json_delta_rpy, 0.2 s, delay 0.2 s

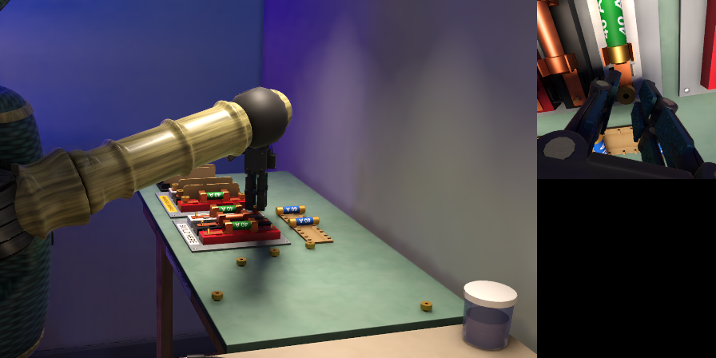R 773 295 58, 0 -1 -100, 55 84 0, 26. Base. Camera -19 -1398 621, 42 87 -26, 90 -43 3

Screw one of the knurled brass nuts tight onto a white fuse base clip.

{"arm": {"position": {"x": 0.1, "y": 0.0, "z": -0.4}, "rotation": {"roll": -0.1, "pitch": 0.5, "yaw": 22.6}}}
